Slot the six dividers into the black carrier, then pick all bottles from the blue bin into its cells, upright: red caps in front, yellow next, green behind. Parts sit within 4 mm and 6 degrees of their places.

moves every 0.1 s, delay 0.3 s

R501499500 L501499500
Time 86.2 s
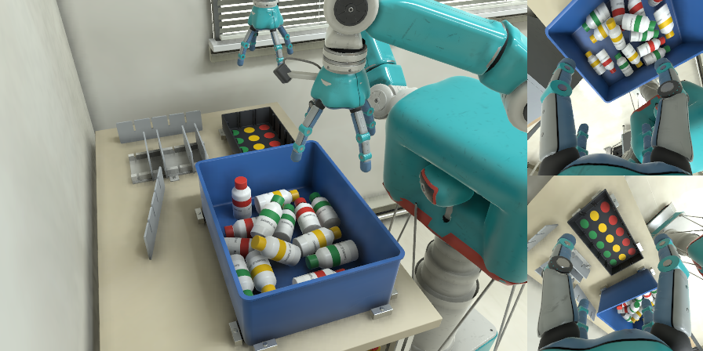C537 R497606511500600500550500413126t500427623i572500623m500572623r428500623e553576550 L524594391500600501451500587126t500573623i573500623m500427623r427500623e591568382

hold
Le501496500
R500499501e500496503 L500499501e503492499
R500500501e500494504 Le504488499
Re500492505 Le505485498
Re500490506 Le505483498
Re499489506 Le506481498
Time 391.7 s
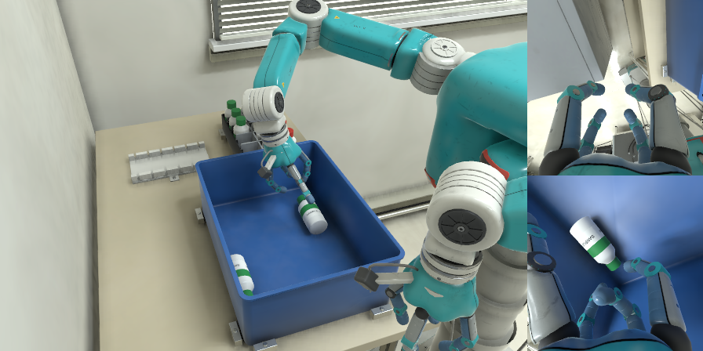C537 R512654441532595501467510594071t500398603i525500623m500483579r475500623e522583505 L547626328501600501428501570043t500528623i528500623m500472623r472500623e611558299

hold
hold
R500498501
hold
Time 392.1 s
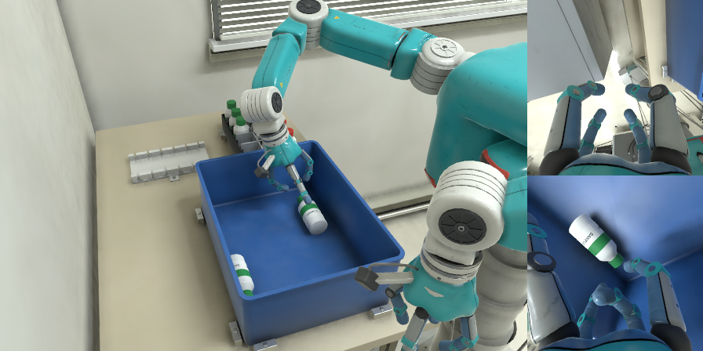C537 R513654442535594501474508596071t500398603i525500623m500483579r475500623e522583505 L547625328501600500428501570043t500528623i528500623m500472623r472500623e611558299

R501500500t500499499
R505508500
R509518500
R511523500
R511524501
R509520501
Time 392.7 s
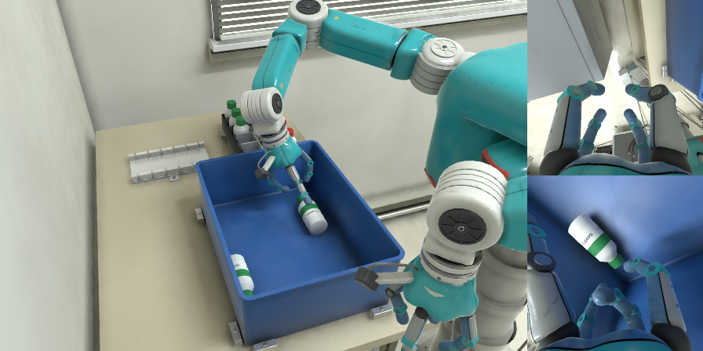C537 R513656442535594502474508596072t500398602i525500623m500483579r475500623e522584505 L547625328501600500428501570043t500528623i528500623m500472623r472500623e611558299

R507515500
R504508500
hold
hold
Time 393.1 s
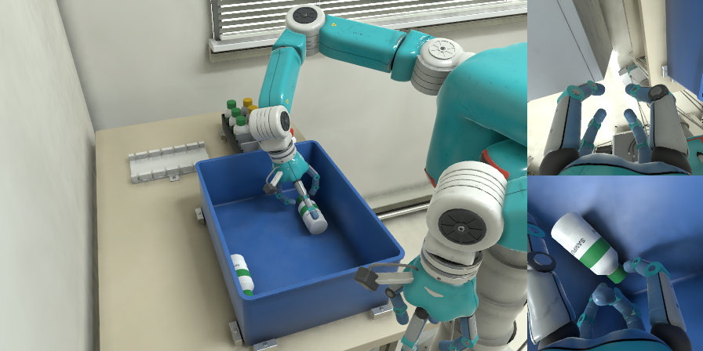C537 R518666442535594502474508596072t500397602i525500623m500483579r475500623e521588505 L547626328501600500428501570043t500528623i528500623m500472623r472500623e611558299

Ri495500501r505500501
hold
Ri495500501r505500501
Ri495500501r505500501
Ri495500501r505500501
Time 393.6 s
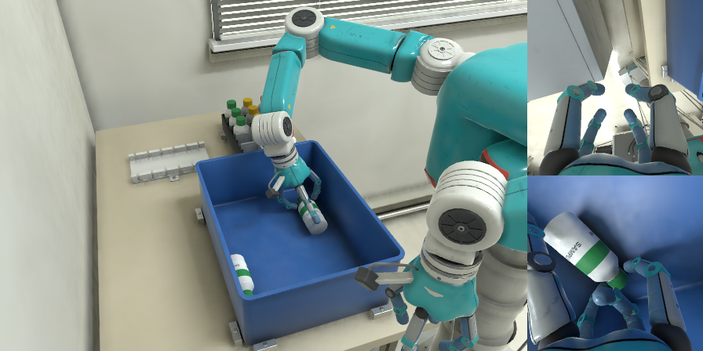C537 R518668442535594502474508596072t500397602i525500623m500483579r476500623e521589505 L547626328501600500428501570043t500528623i528500623m500472623r472500623e611558299

Ri495500500r506500500
Ri495500500r507500499
Ri494500500r508500499
Rr508500498
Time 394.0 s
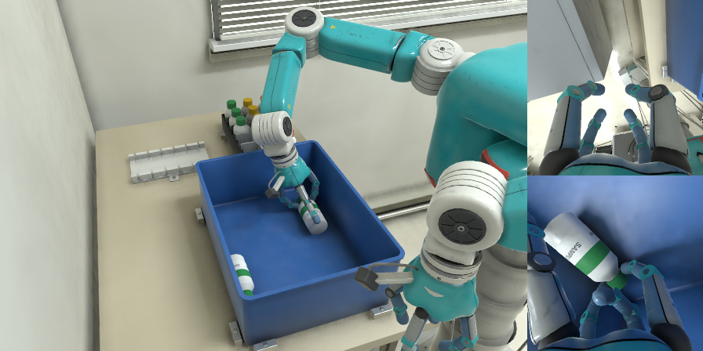C537 R518668442535594502474508596072t500397602i520500625m500483579r481500625e521589505 L547626328501600500428501570043t500528623i528500623m500472623r472500623e611558299

Ri492500499
Ri492500498
hold
R501498501
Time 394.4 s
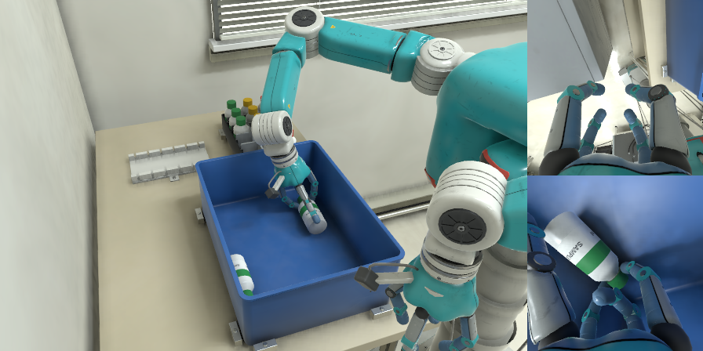C537 R518668442535594502474508596072t500397602i519500627m500483579r482500627e521589505 L547625328501600500428501570043t500528623i528500623m500472623r472500623e611558299

R499491501500501501500
R497483501500502502500
R496476500500503503500
R496473500500504504500
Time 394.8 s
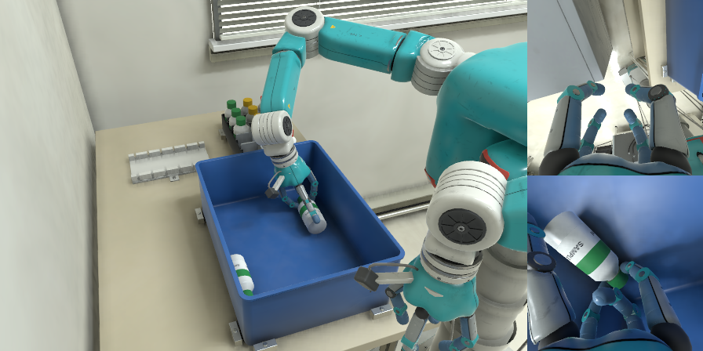C537 R518668442535594502474508596072t500397602i519500628m500483579r482500626e521589505 L547626328501600500428501570043t500528623i528500623m500472623r472500623e611558299

R497474500501505506500
R499476500502506508500
R500480500501506509500
R501485500501506509500
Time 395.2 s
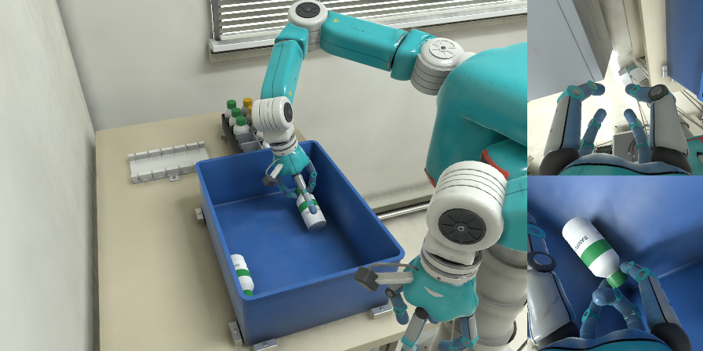C537 R516659442531595500478507597072t500397602i519500628m500483579r482500626e522585507 L547626328501600500428501570043t500528623i528500623m500472623r472500623e611558299

R502489500501505509500
R502490500501504508500e504491504
R502489500501502505500e503491502
R501487501501501502500
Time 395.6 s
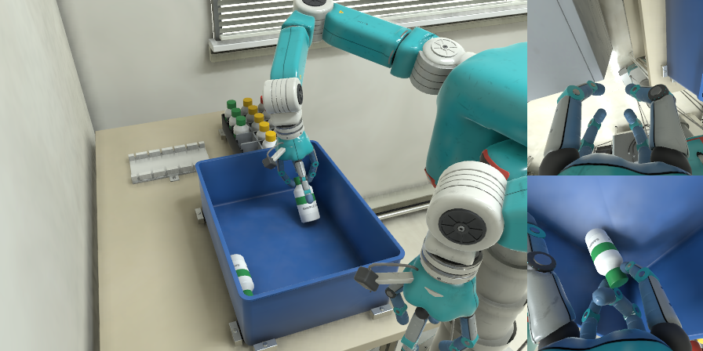C537 R516651442519598500486503599072t500397602i519500628m500483579r482500626e525580510 L547625328501600500428501570043t500528623i528500623m500472623r472500623e611558299

R501491501
hold
R501498500
hold
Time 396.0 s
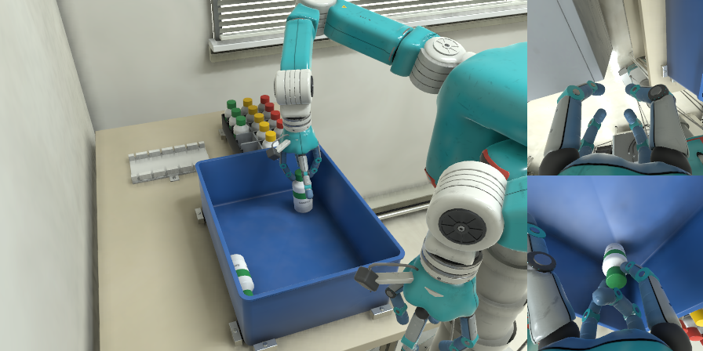C537 R516647442511599501490500599072t500397602i519500628m500483579r482500626e526577510 L547626328501600500428501570043t500528623i528500623m500472623r472500623e611558299

hold
R501495500
R501491500
R500484501500500501500
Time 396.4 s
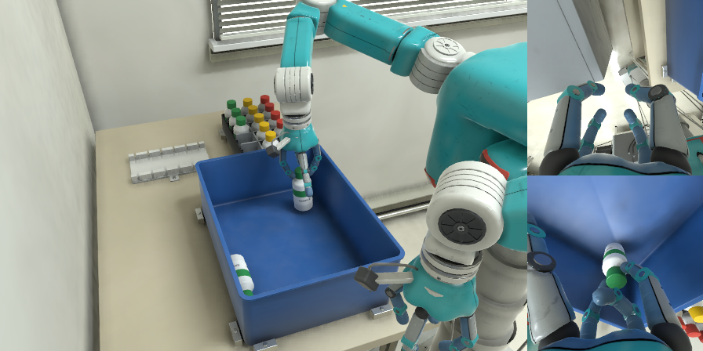C537 R516646442511599501490500599072t500397602i519500628m500483579r482500626e526577510 L547626328501600500428501570043t500528623i528500623m500472623r472500623e611558299

R500476501
R501466501500502501500
R501459501500504501500
R499454504501506501500
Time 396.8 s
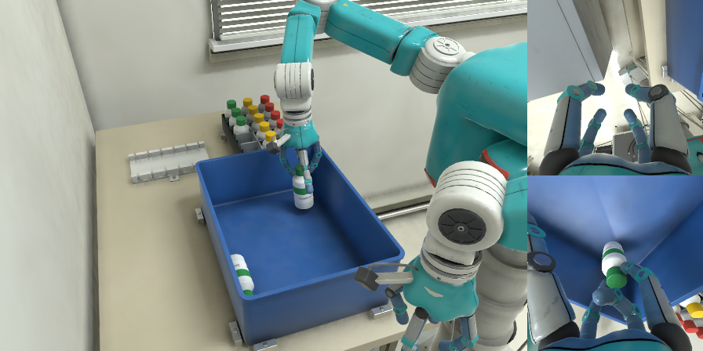C537 R516643442511599501490500599072t500397602i519500628m500483579r482500626e527576511 L547626328501600500428501570043t500528623i528500623m500472623r472500623e611558299

R495453509501508501500
R490459518501510502500
R485467527501512502500
R479478536501512502500
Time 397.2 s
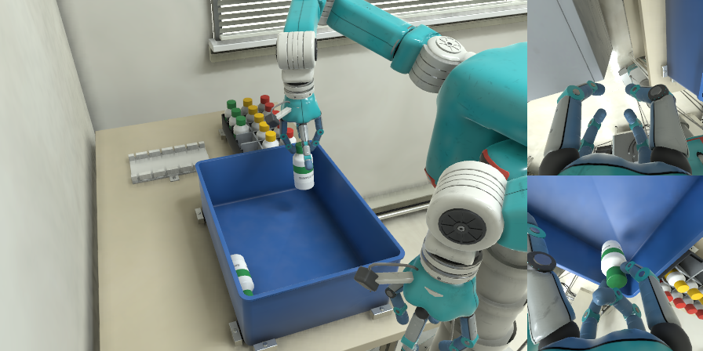C537 R516627443509600501495499600072t500397602i519500628m500483579r482500626e530571512 L547625328501600500428501570043t500528623i528500623m500472623r472500623e611558299

R475488543500512502500
R472496547500512502500
R471499549501512503500
R471501549501511503500
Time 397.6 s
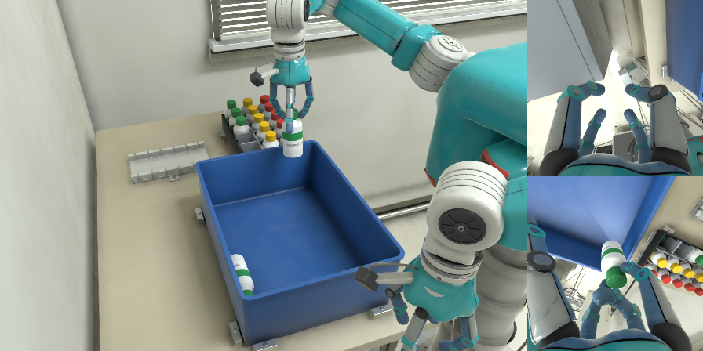C537 R509613454507600501512499599072t500397602i519500628m500483579r482500626e536568519 L547625328501600500428501570043t500528623i528500623m500472623r472500623e611558299

R472501548500511502500
R473503545500510502500
R476505540501509502500
R481508532501508502500
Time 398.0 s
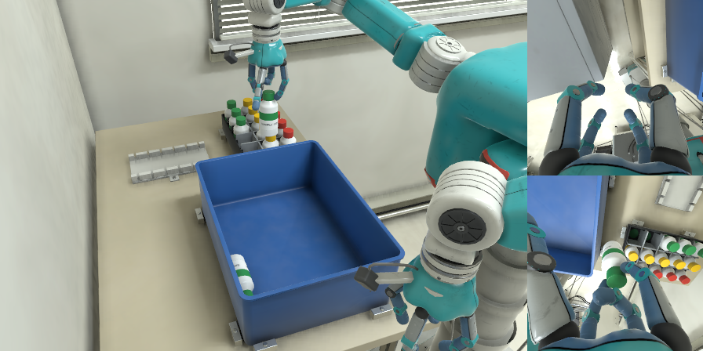C537 R496613474503600500529499596072t500397602i519500628m500483579r482500626e544570527 L547626328501600501428501570043t500528623i528500623m500472623r472500623e611558299

R486509524500506502500
R492509515
R497508508500501501500
R499505503
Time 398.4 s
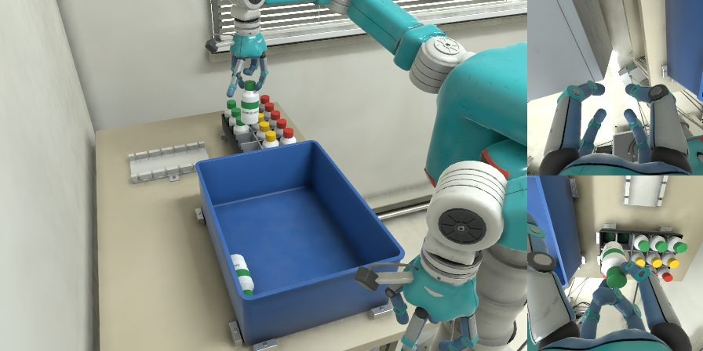C537 R486616492501600500542499591072t500397602i519500628m500483579r482500626e547571529 L547626328501600500428501570043t500528623i528500623m500472623r472500623e611558299

R500502501
hold
R501500499
hold
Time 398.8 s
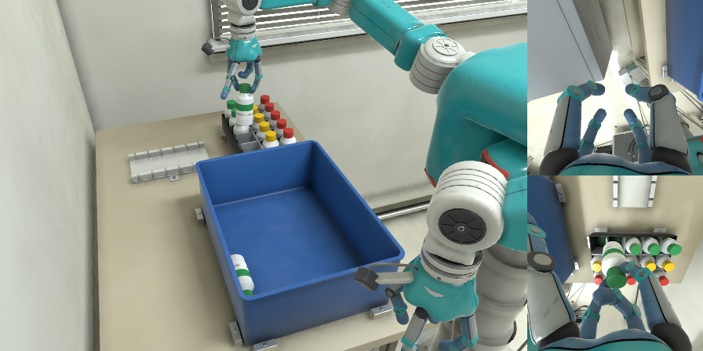C537 R483620496500600500545500589072t500397602i519500628m500483579r482500626e548571530 L547626328501600500428501570043t500528623i528500623m500472623r472500623e611558299

hold
R501498501
hold
hold
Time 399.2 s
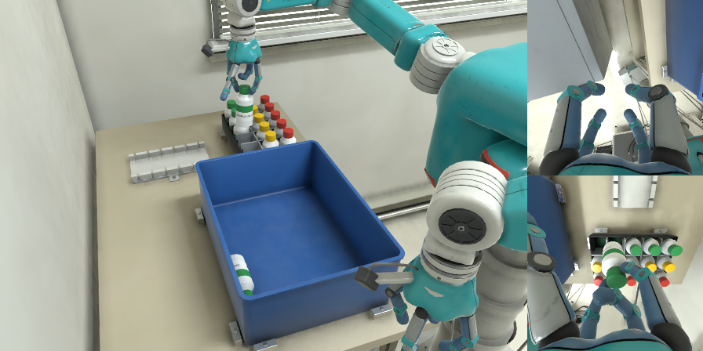C537 R483620496500600500545500589072t500397602i519500628m500483579r482500626e548571530 L547625328501600500428501570043t500528623i528500623m500472623r472500623e611558299

hold
R502504503
R503511505
R504515506
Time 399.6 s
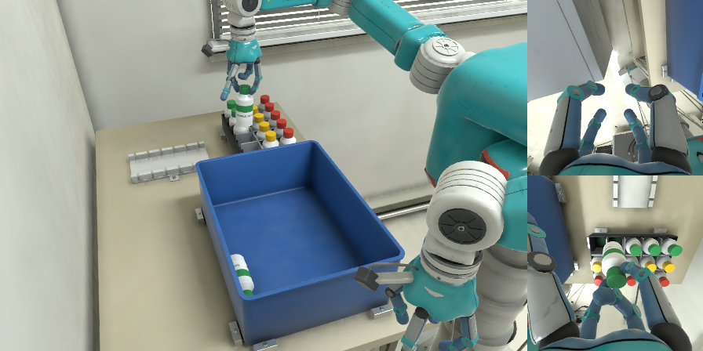C537 R483620496500600500545500589072t500397602i519500628m500483579r482500626e548571530 L547625328501600500428501570043t500528623i528500623m500472623r472500623e611558299

R503514506
R503514504
R502513502
R501511501
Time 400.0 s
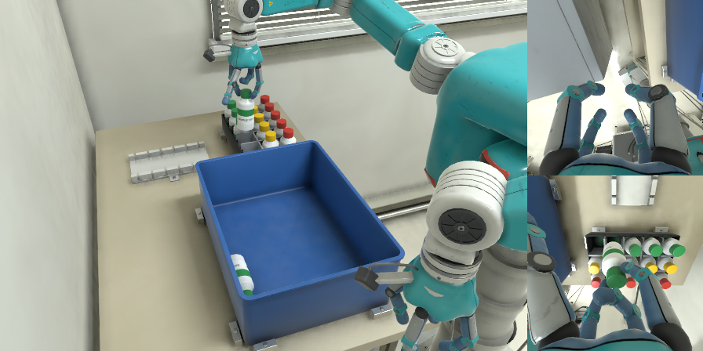C537 R484625498500600500545500589072t500397602i519500628m500483579r482500626e549571531 L547625328501600500428501570043t500528623i528500623m500472623r472500623e611558299

R500510501
R501509500
R501508500
hold
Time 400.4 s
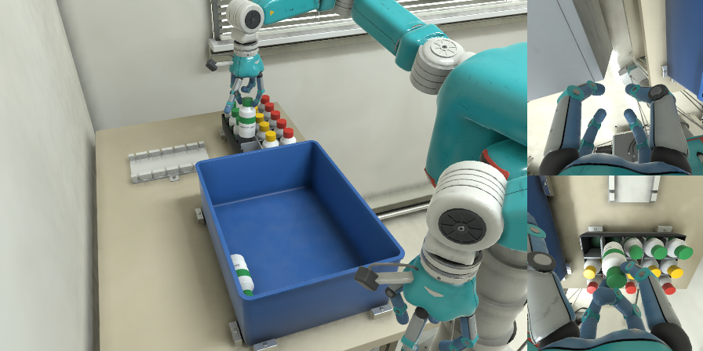C537 R485631499500600500545500589072t500397602i519500628m500483579r482500626e549572531 L547625328501600500428501570043t500528623i528500623m500472623r472500623e611558299

hold
hold
R500505498502501499500
R499512496505501497500
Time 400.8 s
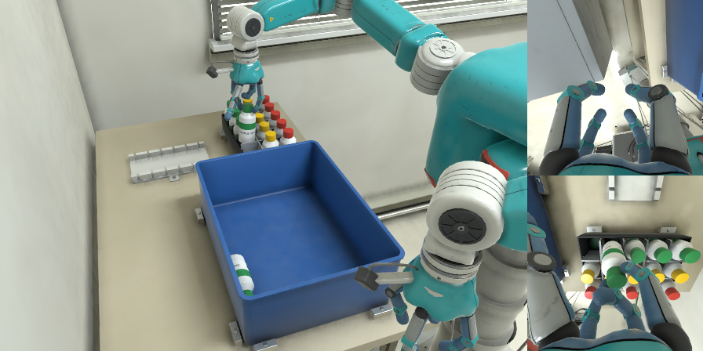C537 R485635499500600500545500589072t500397602i519500628m500483579r482500626e549572531 L547626328501600500428501570043t500528623i528500623m500472623r472500623e611558299

R497516495507500496500
R497517495508500496500
R498519495508500496500
R498519495507500496500
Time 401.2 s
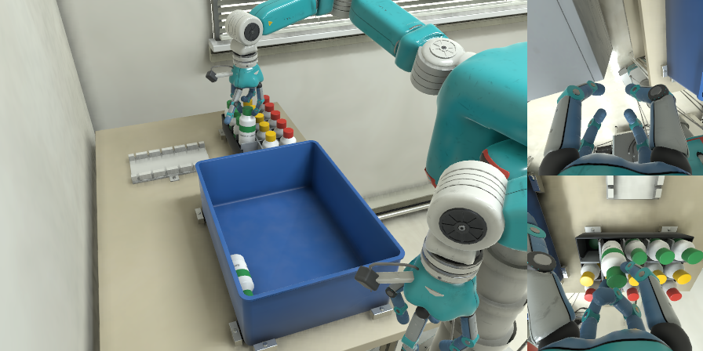C537 R485638498502600504545496589072t500397602i519500628m500483579r482500626e547573530 L547625328501600500428501570043t500528623i528500623m500472623r472500623e611558299

R499517497505500498500
R500514499
R501507500
R501501500
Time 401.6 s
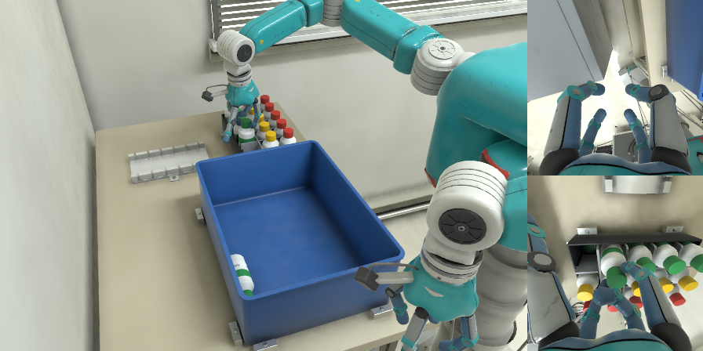C537 R483646496508599515545483588072t500397602i519500628m500483579r482500626e539577525 L547625328501600500428501570043t500528623i528500623m500472623r472500623e611558299

hold
hold
Ri503500500r494500500
Ri505500500r495500500
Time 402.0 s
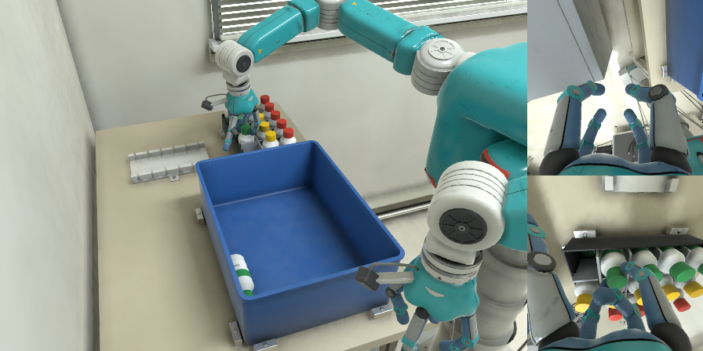C537 R483650496508598517545481588072t500397602i519500628m500483579r482500626e537578524 L547625328501600500428501570043t500528623i528500623m500472623r472500623e611558299

hold
Ri505500500r496500500
Ri505500499r496500499
Ri505500499r496500499
hold
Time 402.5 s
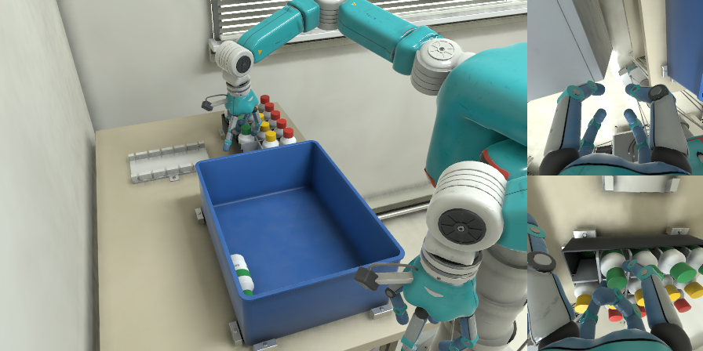C537 R483650496509598517545481588072t500397602i523500628m500483579r478500626e538578524 L547626328501600500428501570043t500528623i528500623m500472623r472500623e611558299

Ri502500499r499500499
Ri500500498r500500498
hold
Ri498500498
Ri498500498
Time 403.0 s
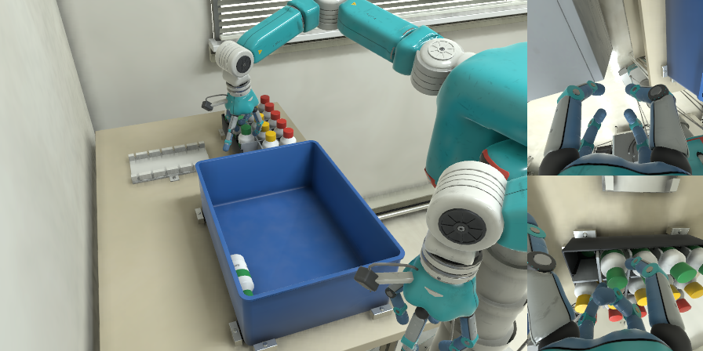C537 R483650496509598517545481588072t500397602i528500625m500483579r475500624e538578524 L547625328501600500428501570043t500528623i528500623m500472623r472500623e611558299

R501497501
R501487501i499500499
R501473500
R501457500
R501446499
R503444491501501500500
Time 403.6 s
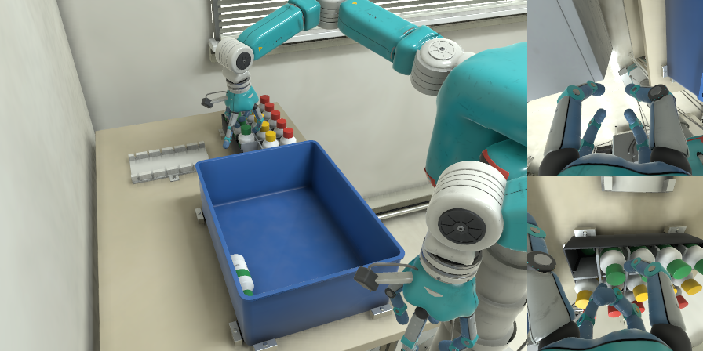C537 R483647496509598517545481588072t500397602i525500623m500483579r475500623e538577525 L547626328501600500428501570043t500528623i528500623m500472623r472500623e611558299

R505449480502503500500
R509469462503507500500
R512488448504509500500e479497477
R514498441505510500500
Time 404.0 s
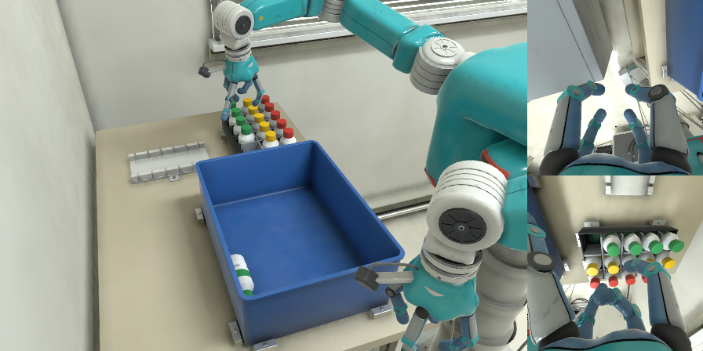C537 R484625493508598517546481587072t500397602i525500623m500483579r475500623e540574525 L547625328501600500428501570043t500528623i528500623m500472623r472500623e611558299

R514499440505510501500
R515499440505510501500
R515499440504510501500
R514499440504511502500e479494454
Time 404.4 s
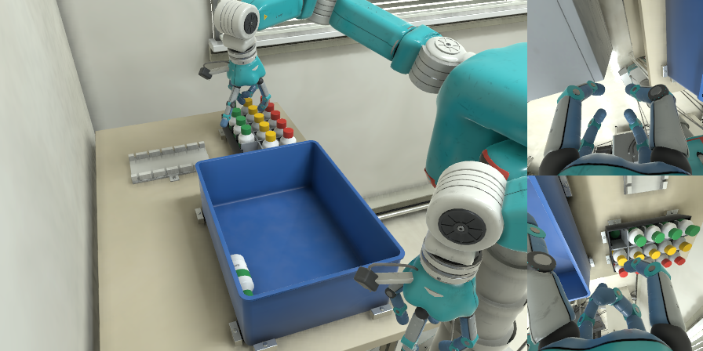C537 R488620471510597522557476579072t500397602i525500623m500483579r475500623e532572516 L547626328501600500428501570043t500528623i528500623m500472623r472500623e611558299

R514499440505511502500e484486449
R515498440505510502500e488484445
R515499440504510502500e492485442
R514499440504510502500e496488440
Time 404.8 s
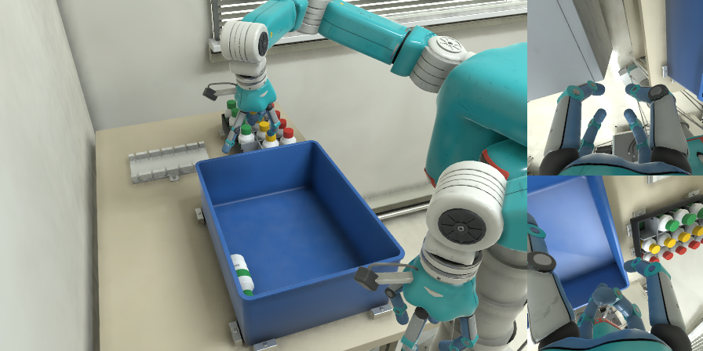C537 R494620445512595527569472567072t500397602i525500623m500483579r475500623e521572498 L547625328501600500428501570043t500528623i528500623m500472623r472500623e611558299

R514500441505510502500e500492438
R514505443505509502500e504497438
R513513448504508503500e506504444
R508530468502505502500
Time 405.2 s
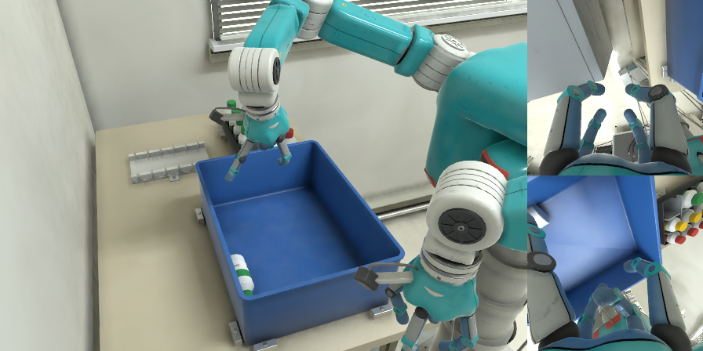C537 R500620418514593533579470554072t500397602i525500623m500483579r475500623e517566473 L547625328501600500428501570043t500528623i528500623m500472623r472500623e611558299

R504545489
R501548500500501500500
R501539501
R501525500
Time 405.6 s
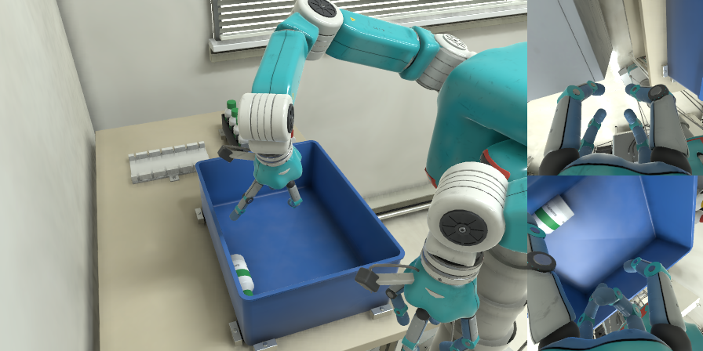C537 R504630400515592536584469544072t500397602i525500623m500483579r475500623e518568450 L547626328501600501428500570043t500528623i528500623m500472623r472500623e611558299

R501513501
R500506501
hold
hold
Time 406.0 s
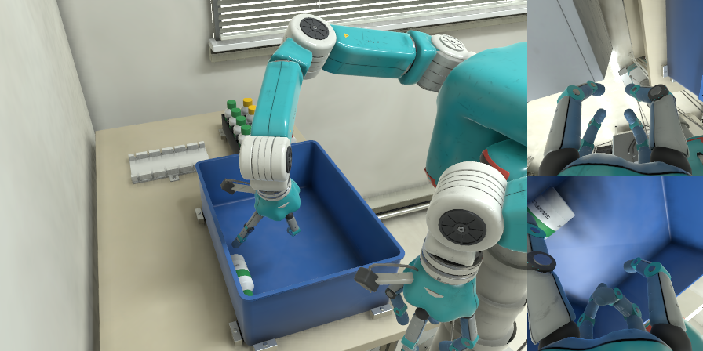C537 R504645400515592537584469544072t500397602i525500623m500483579r475500623e516576448 L547626328501600501428501570043t500528623i528500623m500472623r472500623e611558299

hold
hold
hold
R501509498t500501501
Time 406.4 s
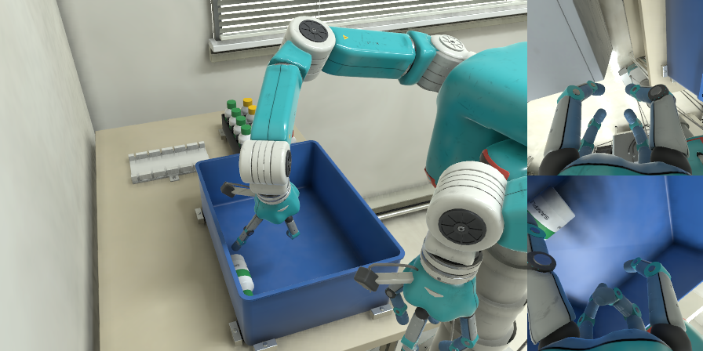C537 R504646401515592536584469544072t500397602i525500623m500483579r475500623e516578448 L547626328501600500428501570043t500528623i528500623m500472623r472500623e611558299

R500520496
R500525496
R500524497
R502520499
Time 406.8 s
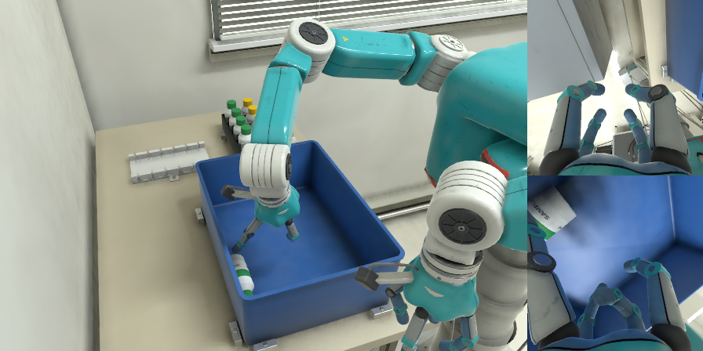C537 R504649400515592536584469544071t500398603i525500623m500483579r475500623e516578448 L547625328501600500428501570043t500528623i528500623m500472623r472500623e611558299

R504515501
R508508503
R514505505
R517504506
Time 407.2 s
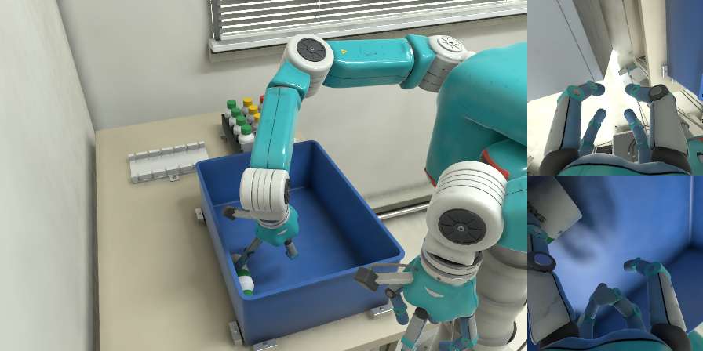C537 R504659399514592536585469544071t500399603i525500623m500483579r475500623e516585445 L547626328501600500428501570043t500528623i528500623m500472623r472500623e611558299

R517504506
R516504506
R516505507
R515502506t500501501
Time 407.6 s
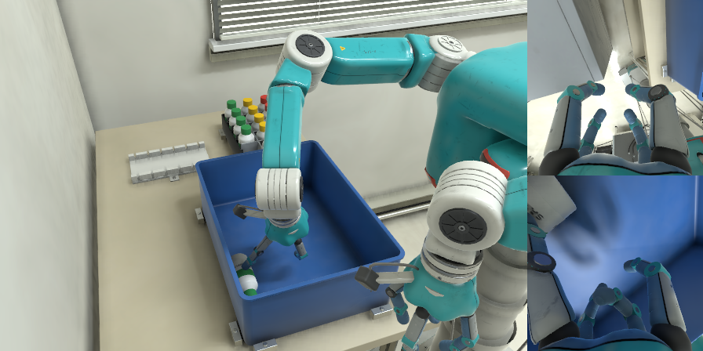C537 R509660400512593535585472544072t500398602i525500623m500483579r475500623e515584447 L547625328501600500428501570043t500528623i528500623m500472623r472500623e611558299

R513495505
R508479503e501487505
R504467501e503479504
R501464500t500499499
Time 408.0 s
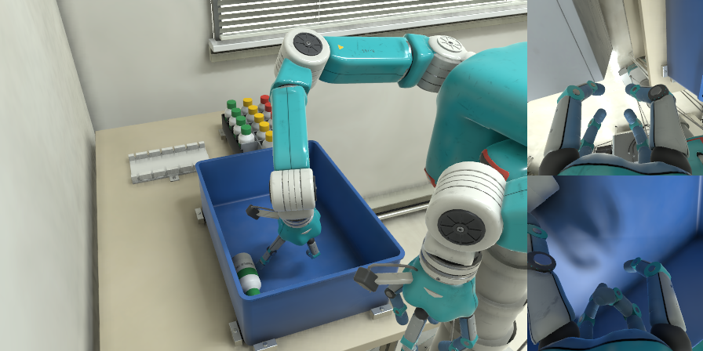C537 R515662402514592536585470544071t500399603i525500623m500483579r475500623e515584450 L547626328501600501428501570043t500528623i528500623m500472623r472500623e611558299

R501468501
R500476501
R501486501
R501494500500500500500
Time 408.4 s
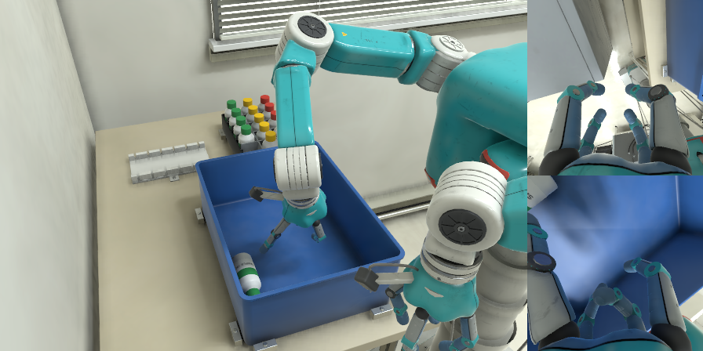C537 R516649403514592536584469544071t500399603i525500623m500483579r475500623e515577451 L547626328501600501428501570043t500528623i528500623m500472623r472500623e611558299

R501497500
hold
hold
hold
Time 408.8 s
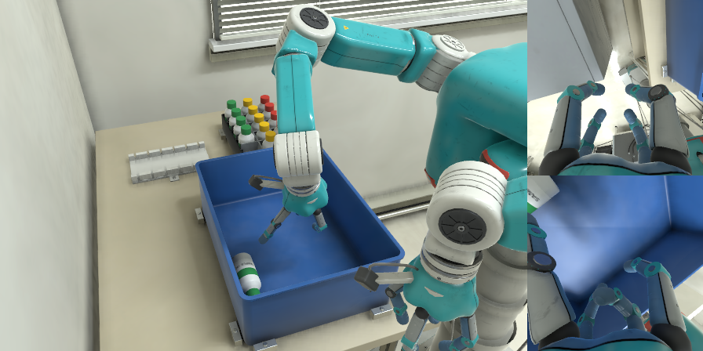C537 R516644403515592536584469544071t500398603i525500623m500483579r475500623e516573452 L547625328501600500428501570043t500528623i528500623m500472623r472500623e611558299

R496503496497503499500
R490507492494507498500
R486512489492510498500
R484514486491512497500
R484515485490513496500
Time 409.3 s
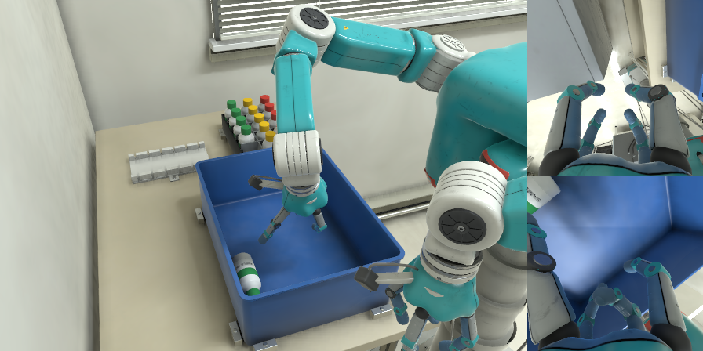C537 R516645402516593534585470543071t500398603i525500623m500483579r475500623e516574453 L547625328501600500428501570043t500528623i528500623m500472623r472500623e611558299

R484515486491513496500
R487518488493510497500
R492520492495507498500
R498519497497503499500
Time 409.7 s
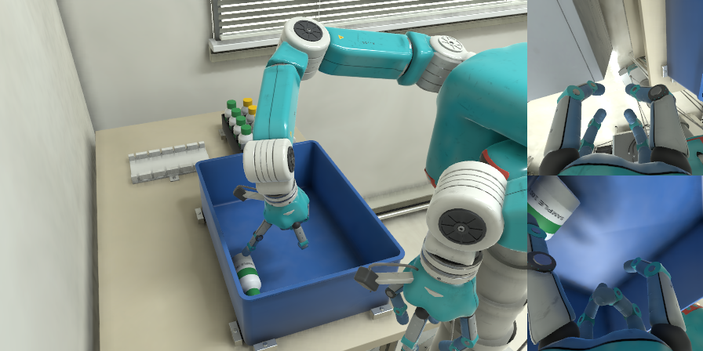C537 R509651396525595519590470532071t500398603i525500623m500483579r475500623e514580453 L547626328501600500428501570043t500528623i528500623m500472623r472500623e611558299

R503515500
R509507503
R513498505
R510484504
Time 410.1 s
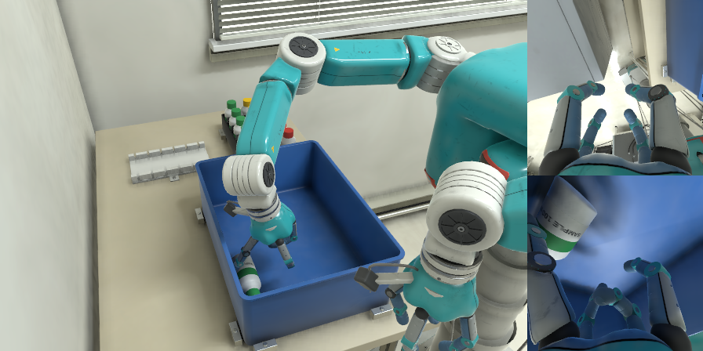C537 R505660392530595509592469524071t500398603i525500623m500483579r475500623e513587453 L547626328501600500428501570043t500528623i528500623m500472623r472500623e611558299

R504470502
R501462500
R501463501
R501472501
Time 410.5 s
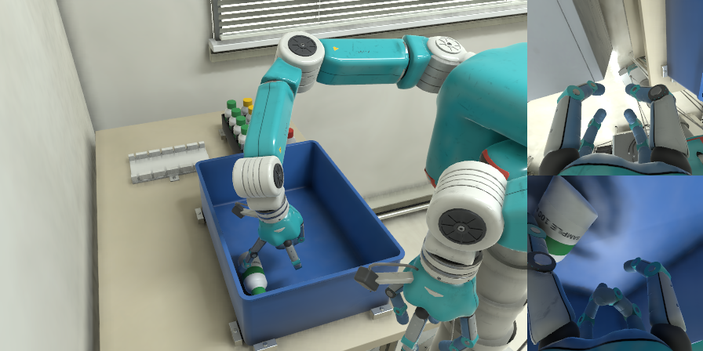C537 R509659393529595508592470525072t500398602i525500623m500483579r475500623e513586455 L547626328501600500428501570043t500528623i528500623m500472623r472500623e611558299

R501484500
R501492500
R501495500
hold
